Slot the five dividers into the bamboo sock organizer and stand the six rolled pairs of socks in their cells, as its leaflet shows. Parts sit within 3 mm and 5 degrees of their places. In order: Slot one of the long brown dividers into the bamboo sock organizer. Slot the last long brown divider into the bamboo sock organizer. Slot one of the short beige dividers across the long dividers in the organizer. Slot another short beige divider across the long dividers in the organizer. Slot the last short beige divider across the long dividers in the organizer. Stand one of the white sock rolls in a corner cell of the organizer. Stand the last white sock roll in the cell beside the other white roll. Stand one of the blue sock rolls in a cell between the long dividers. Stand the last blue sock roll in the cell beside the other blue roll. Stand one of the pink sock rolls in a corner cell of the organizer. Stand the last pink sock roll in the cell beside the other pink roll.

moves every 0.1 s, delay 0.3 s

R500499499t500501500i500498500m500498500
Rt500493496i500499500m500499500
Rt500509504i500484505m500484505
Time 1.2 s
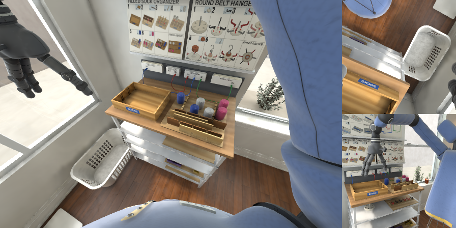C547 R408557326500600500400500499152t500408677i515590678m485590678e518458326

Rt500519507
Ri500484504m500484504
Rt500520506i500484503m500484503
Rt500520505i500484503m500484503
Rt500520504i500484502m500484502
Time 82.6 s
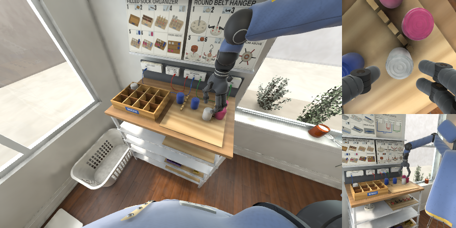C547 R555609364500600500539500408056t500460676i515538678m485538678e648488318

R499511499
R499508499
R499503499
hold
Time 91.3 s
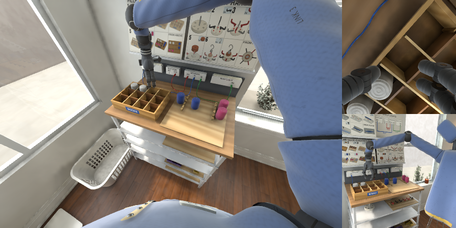C547 R468607417500600499526499403055t500460677i515538678m485538678e554492357

R547499483499511499500
R548500483500511499500e547500490
R548501482500511500500e547500488
R544501483500510500500
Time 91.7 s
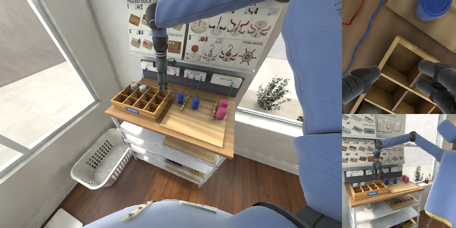C547 R489607411500600499509500400055t500460677i515538678m485538678e578490355

R538502486499509499500
R528504490499506499500
R516505494500504499500
R507503496
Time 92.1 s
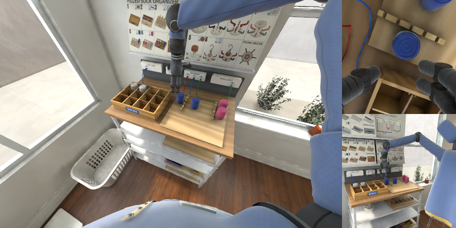C547 R510607404499600501493501400055t500460677i515538678m485538678e599490350

R501501498
R500499499
hold
hold
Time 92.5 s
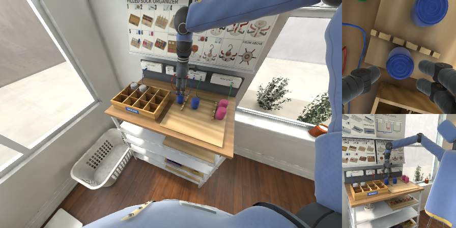C547 R517609402500600500488500401055t500460677i515538678m485538678e607492348

R499502499
R500506498
R500510498
R500511498
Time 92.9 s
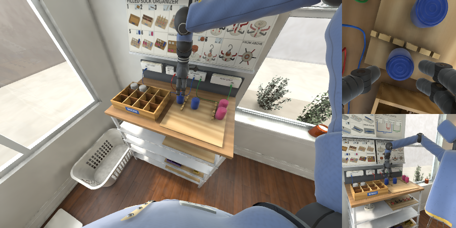C547 R517609402500600500488500401055t500460677i515538678m485538678e607492348

R499510499
R499507499
R499503499
hold
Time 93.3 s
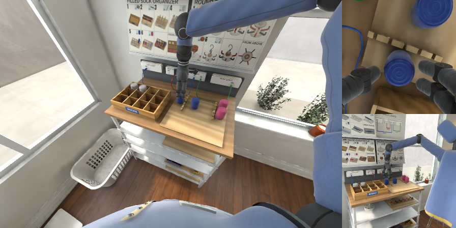C547 R517614401500600500488500401055t500460677i515538678m485538678e607494349

hold
Rt500504500i500496500m500496500
Rt500505500i500495500m500495500
Rt500505500m500495500
Rt500505500i500495500m500495500
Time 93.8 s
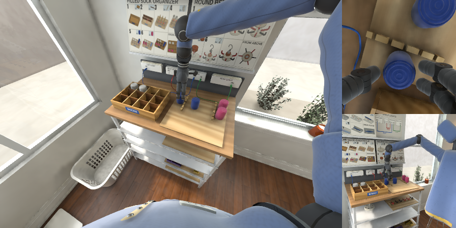C547 R517616401500600500488500401055t500460677i515538678m485538678e608496350

Rt500505500i500495500m500495500
Rt500505500i500495500m500495500
Rt500500499i500495500m500501500
Rt500499500i500499500m500501500
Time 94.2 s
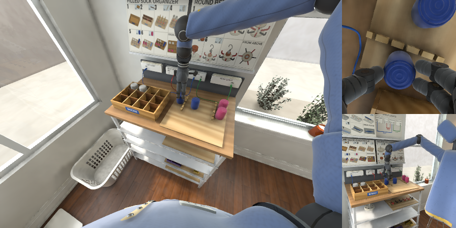C547 R517616401500600500488500401043t500466677i515532678m485532678e608496350

Rt500505499i500498500m500496499
Rt500508499i500498499m500494499
Rm500495499
Ri500497499
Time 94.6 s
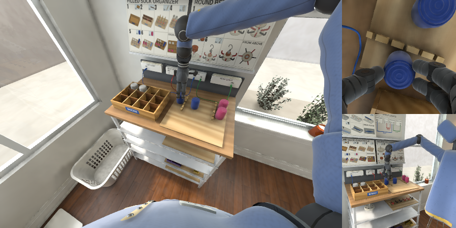C547 R517616401500600500488500401042t500466677i515529678m485532678e608496350

R499498499i500496499m500495499
R499493499
R498486499e499493497
R496475498e498487494
R492464497499501500500e495483493
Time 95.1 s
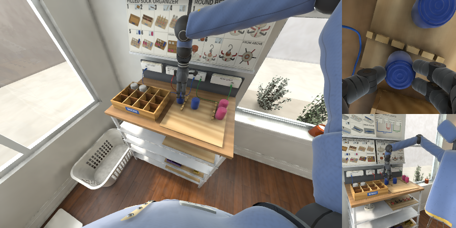C547 R517616401500600500488500401038t500469677i515529678m485531678e608496350

R483460495499502500500i500496499m500495499e487479494
R473462492500502500500e475468491
R461472489500503500500e466472495
R453482487499505500500e463487504
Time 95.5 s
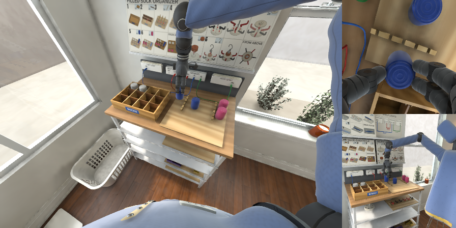C547 R515604401500600500487500401038t500469677i515529678m485531678e607490347

R449493487499505500500e463499511
R449499488499505500500e463504512
R455503488499504500500e467507512
R462506489500503500500e473508510
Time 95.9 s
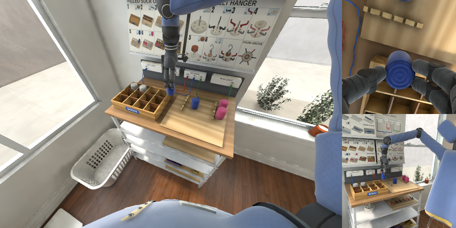C547 R498594396500600499481499402038t500469677i515529678m485530678e594479345

R475507492500502501500m500495499e484508508
R488507496
R496504498
hold
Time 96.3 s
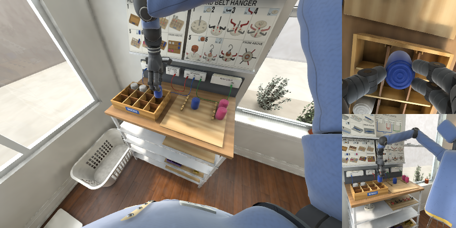C547 R480596392500600498476499403037t500470677i515529678m485530678e578480350

hold
hold
R499503499500501500500
R500509499
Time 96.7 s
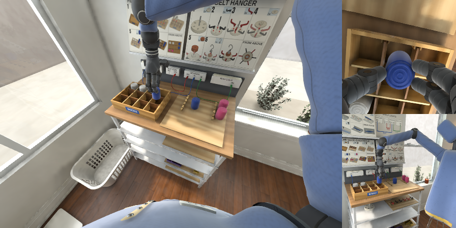C547 R478598391499600498476498403037t500470677i515528678m485530678e576482351

R501518499
R501523499
R500525499
R499524499
R498518499
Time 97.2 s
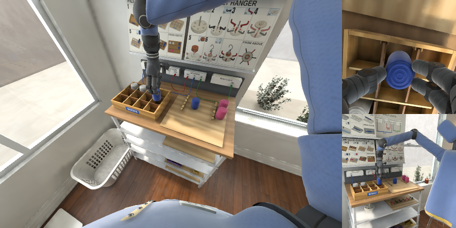C547 R479602391500600498475498403037t500470677i515528678m485530678e577485353

R499513499
R499509499e499506503
R499506499e498504502
R499503498e499504502
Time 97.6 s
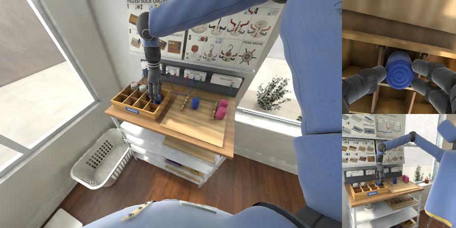C547 R479613391499600498475498403037t500470677i515528678m485530678e577491356

Re500503501
hold
hold
Rt500504499m500497499
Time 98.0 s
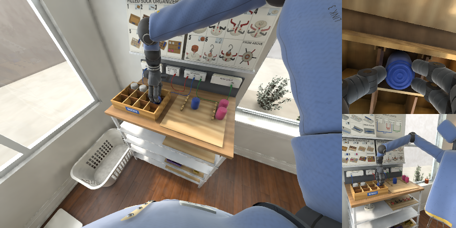C547 R479616391500600498475498403037t500470677i515528678m485530678e576492357

R499499500t500501500i500499500m500499500
Rt500499500i500501500m500501500
R499499499t500498500i500502500m500502500
Rt500496500i500504500m500503500
Rt500495500i500505500m500504500
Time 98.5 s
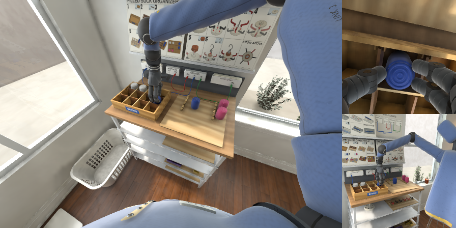C547 R479616391499600498475498403038t500469677i515529678m485530678e576492357

Rm500504500
Rm500502500
R499497499t500496500i500505500m500504500
R500492499
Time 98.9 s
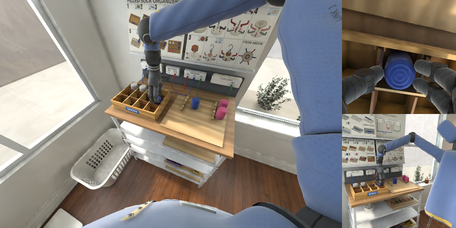C547 R479616391499600498475498403046t500465677i515533678m485534678e576492356

R504486498
R515481498500501500500
R527479497500502500500
R540482497501502500500e536490488
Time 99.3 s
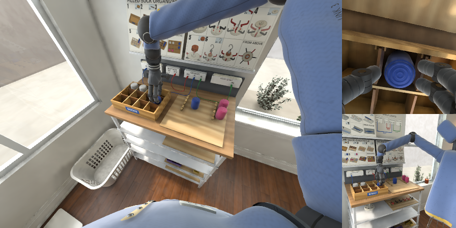C547 R479614391499600498475498403054t500461677i515538678m485538678e577492356

R547488496501503499500e541492486
R550492496500503499500e545496485
R550497496499503499500e543501486
R550498496500503499500e543501484
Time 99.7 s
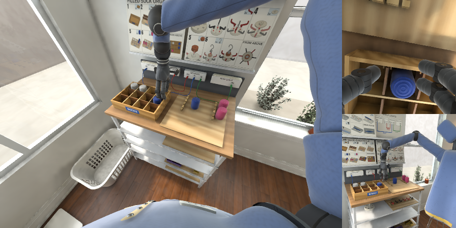C547 R493607390499600499472499404055t500460677i515538678m485538678e588487352

R550499496500503499500e543502483
R551499496500503499500e543504482
R549500496500503499500e540505482
R543503496500503499500e534505483
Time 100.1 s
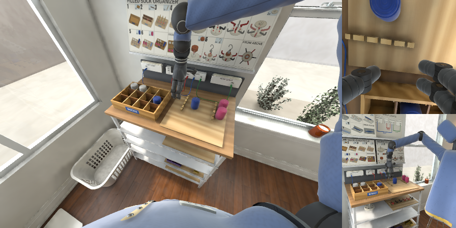C547 R512606389499600499468499405055t500460677i515538678m485538678e607486345

R534504497
R522504498500501499500
R511504498500501499500
hold
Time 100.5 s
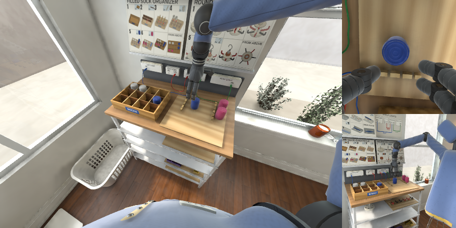C547 R536607388499600500464500407055t500460677i515538678m485538678e625487336

R499500499
hold
hold
R499502499
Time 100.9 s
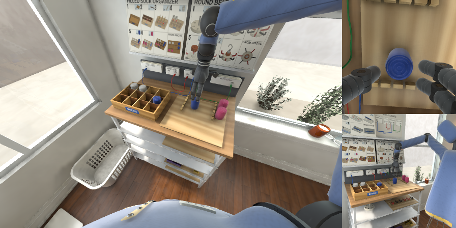C547 R540609388500600500463500407055t500460677i515538678m485538678e630489334

R499507499
R499511499
R499512499
R499511499
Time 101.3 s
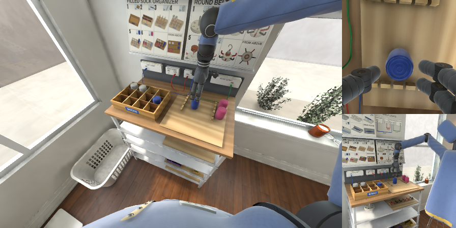C547 R540610388500600500463500407055t500460677i515538678m485538678e630489335

R499508499
R499504499
hold
hold
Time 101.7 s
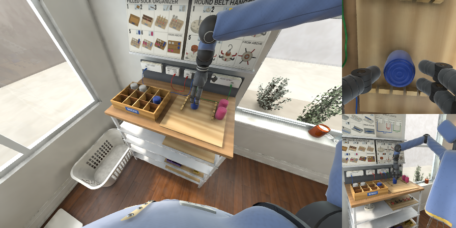C547 R540615388500600500463500407055t500460677i515538678m485538678e630492336

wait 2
Rt500505500i500496500m500495500
Ri500495500
Rt500506500m500494500
Rt500506500i500495500m500494500
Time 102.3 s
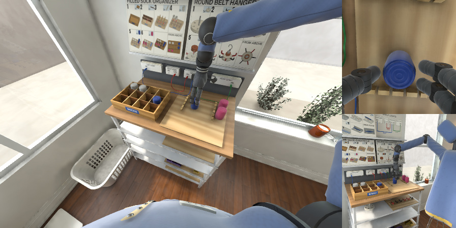C547 R540616388500600500463500407055t500461677i515538678m485538678e630493337

Rt500506500i500495500m500494500
Rt500500499m500499499
Ri500495500m500500499
Rt500506499i500498500m500496499
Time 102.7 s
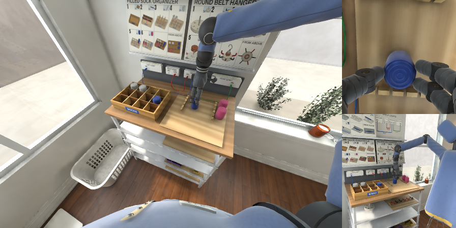C547 R540616388500600500463500407043t500467677i515532678m485533679e630493337

Rt500509498i500498499m500494499
hold
R499498498t500506499
R499493498i500497499
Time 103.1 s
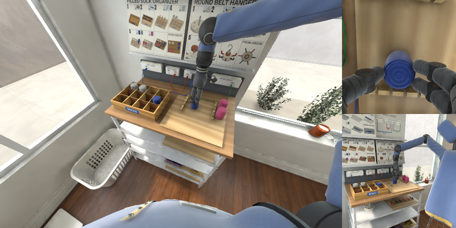C547 R540616388500600500463500407041t500467677i515530678m485532678e630493337

R499486499
R496476501500501500500e497487495
R491467502500503500500
R480462506500508500500
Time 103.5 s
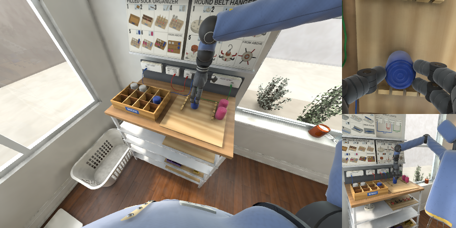C547 R540614388500600500463500407039t500469677i515530678m485532678e630493336

R471464509500512500500
R463472513500514500500e467488512
R458481515499516500500e458484512
R455488516499518500500e453483512
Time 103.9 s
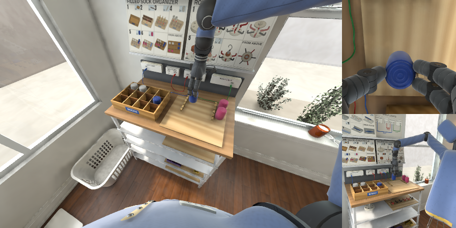C547 R534601390499600500455500411039t500469677i515530677m485531678e626486335

R455493516500518500500e457493515
R456497516501518500500e463505519
R457500516501518501500e465510520
R457501515500517501500e464511519
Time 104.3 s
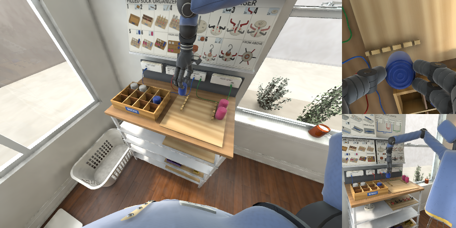C547 R517593397500600499434499425039t500469677i515530677m485531678e609478339

R456502515500517501500e463512518
R460505513501516501500
R468506511501513500500
R480507506501508500500
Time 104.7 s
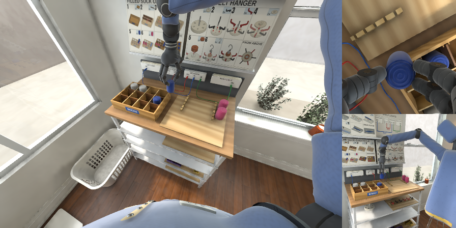C547 R498594404499600498416498446038t500469677i515530677m485531678e592481347

R489506503501504501500
R496504500
hold
hold
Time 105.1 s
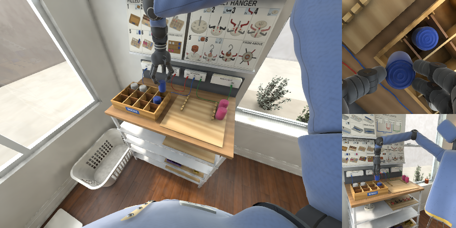C547 R486597408499600499408499460038t500470677i515530677m485531678e579485352

hold
hold
R500503499
R501508498
R502516498m500494499
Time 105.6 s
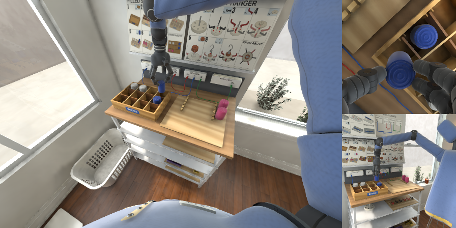C547 R486598409498600499408498461038t500470677i515530677m485531678e579487353

R501523498
R500526499e498515508
R499524499
R498517499
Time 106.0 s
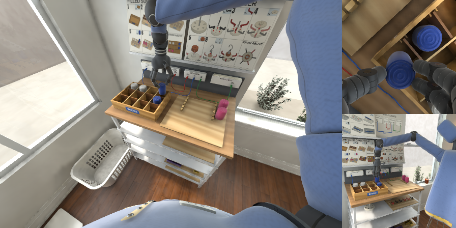C547 R486604408498600499408498461038t500470677i515530677m485531678e580489354

R499513499
R499509499
R499506499
R499503499
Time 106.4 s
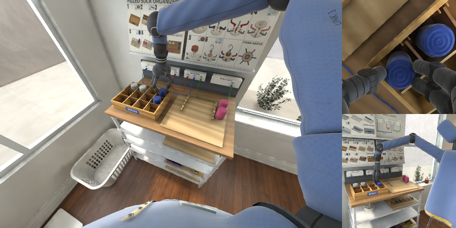C547 R486613408498600499408498461038t500470677i515530677m485531678e580495357

hold
hold
Rt500503499i500498500m500496499
R499498499t500501500i500499500m500499500
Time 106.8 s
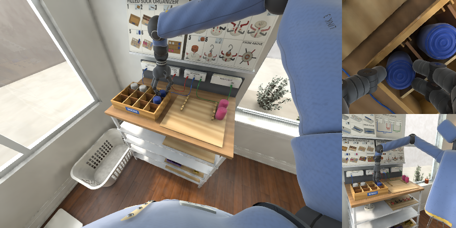C547 R486616408498600500408498461038t500470677i515530677m485531678e580497358

Rt500499500i500501500m500501500
Rt500498500i500503500m500502500
Rt500497500i500504500m500504500
Rt500496500i500504500m500504500
Ri500501500
Rt500496500i500501500
R501494498t500492500i500504500m500503500
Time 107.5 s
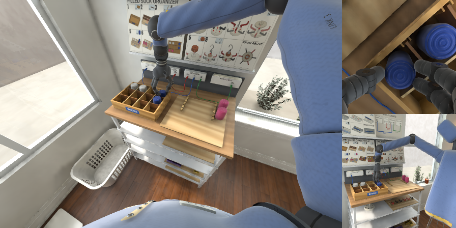C547 R486616408498600499408498461044t500467677i515533678m485534678e580497358

R502489497500499500500t500491500
R510482494500495500500t500493500
R520478489500491499500t500499500
R531480483500487499500t500502500i500501500e527482485
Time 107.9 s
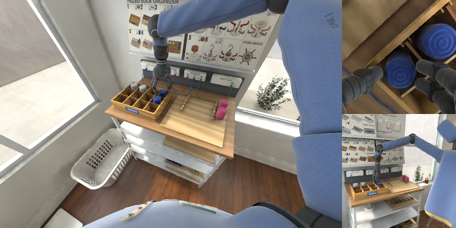C547 R487615408498600499408498461052t500462677i515536678m485537678e580496358

R538486479500484500500e534484483
R542490478500482500500e539488482
R542494479499482499500e538492483
R542497479499482499500e536494482
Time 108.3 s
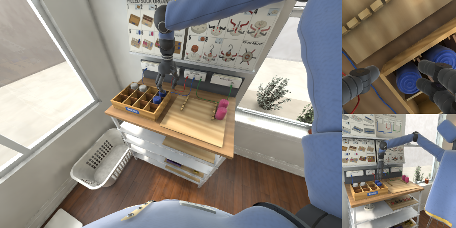C547 R497607403499600500415499447056t500459677i515538678m485538678e589490353

R541498479499483499500e536495481
R542498478500482499500e537496480
R541498478500482499500e536496479
R541499478499482499500e536498478
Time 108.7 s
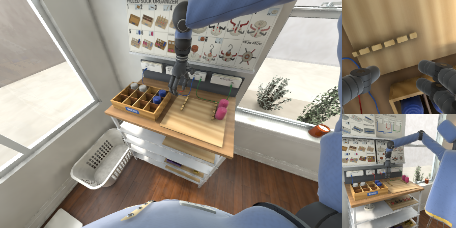C547 R516605394499600500433499426056t500460677i515538678m485538678e606484344

R541499479499483499500e536499477
R541499479500483499500e536500476
R541498478500482499500e537501474
R541499478500482499500e536503473
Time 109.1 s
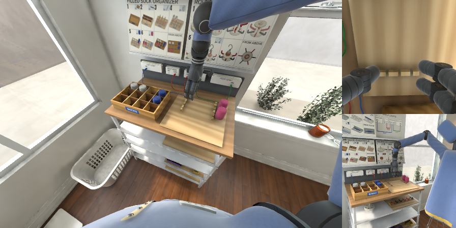C547 R535605385499600499456499410056t500460677i515538678m485538678e623482334

R541499478500482499500e535504471
R542500478499483499500e535506470
R541501479499483499500e534508471
R536501481500484499500e530508473
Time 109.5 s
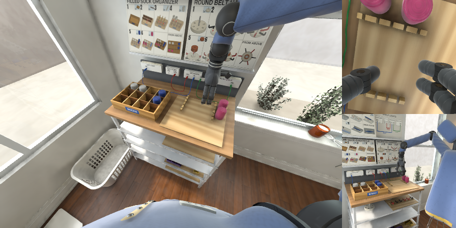C547 R553605376500600500482500402056t500460677i515538678m485538678e639482322

R530503484500487499500e525509477
R520504489500491499500e517508485
R511504493500495499500
R504502497
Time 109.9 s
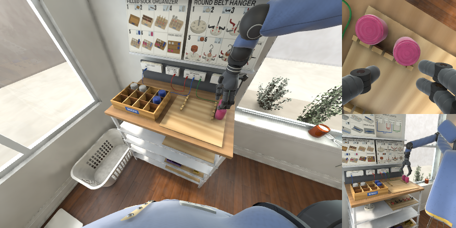C547 R571606368499600500507500400056t500460677i515538678m485538678e654485309

hold
hold
hold
R500498498
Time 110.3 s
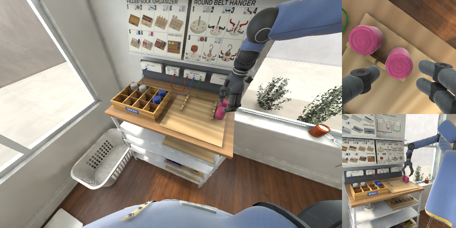C547 R575608366500600500514500401056t500460677i515538678m485538678e659487305

hold
R499502499
R498507500
R499511500
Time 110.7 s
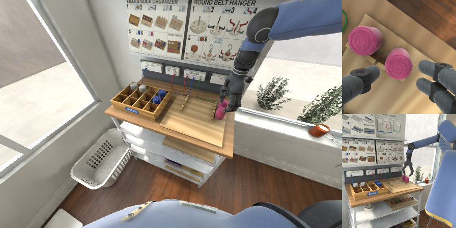C547 R576608366500600500514500401056t500460677i515538678m485538678e659487304

R499513500
R499512499
R499509499500499500500
R499504499
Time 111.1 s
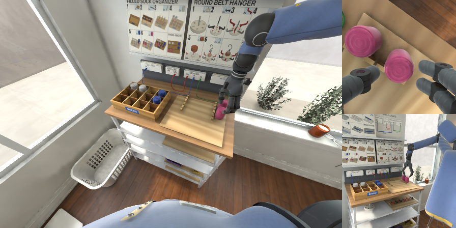C547 R576612366500600500514500401056t500460677i515538678m485538678e659489306

R499500499500500500500
hold
hold
hold
